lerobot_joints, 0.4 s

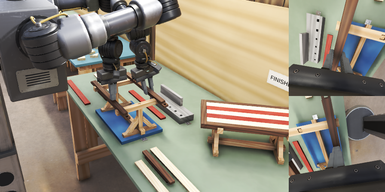R joints 102 1 -111 130 -67 -3 124, 337 -56 176, 0 0 -100, -100 -3 0, 0. L joints 99 -11 -113 87 -68 -1 -82, 508 -55 165, 21 1 -98, -98 0 -21, 20. Torso joints 821. Base. Camera -66 -1016 714, 44 77 -46, 87 -49 1
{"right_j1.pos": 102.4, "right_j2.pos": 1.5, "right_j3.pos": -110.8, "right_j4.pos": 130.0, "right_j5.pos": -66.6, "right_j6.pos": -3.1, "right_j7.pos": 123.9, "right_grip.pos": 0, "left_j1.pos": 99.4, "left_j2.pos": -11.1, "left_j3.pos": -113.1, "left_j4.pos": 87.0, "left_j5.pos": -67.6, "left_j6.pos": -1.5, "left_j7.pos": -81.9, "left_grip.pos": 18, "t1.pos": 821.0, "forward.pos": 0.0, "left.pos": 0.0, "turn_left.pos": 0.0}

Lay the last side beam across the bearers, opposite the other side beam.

{"right_j1.pos": 102.4, "right_j2.pos": 1.4, "right_j3.pos": -110.8, "right_j4.pos": 130.1, "right_j5.pos": -66.6, "right_j6.pos": -3.2, "right_j7.pos": 123.9, "right_grip.pos": 0, "left_j1.pos": 97.8, "left_j2.pos": -10.8, "left_j3.pos": -111.4, "left_j4.pos": 86.0, "left_j5.pos": -69.4, "left_j6.pos": -1.8, "left_j7.pos": -82.6, "left_grip.pos": 0, "t1.pos": 821.3, "forward.pos": -0.1, "left.pos": 0.0, "turn_left.pos": 0.0}
